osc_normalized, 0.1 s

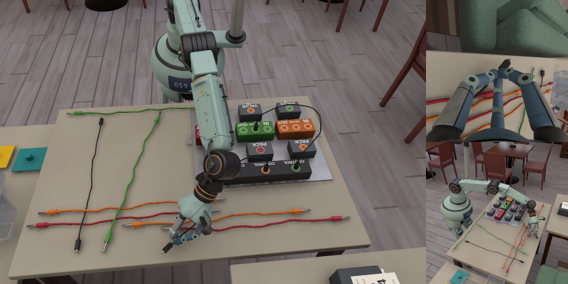R 775 39 50, 46 -47 -76, -35 -88 33, 0, tips 0 -5 147, 7 4 146, -6 6 147. Base. Camera 1131 138 884, -65 -1 -76, -3 100 1

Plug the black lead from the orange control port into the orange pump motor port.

[0.000, 0.000, 0.000, 0.000, 0.000, 0.000, 1.00, 0.000, 0.000, 0.000, 0.000, 0.000, 0.000, 0.000, 0.000, 0.000, 0.000, 0.000, 0.000]
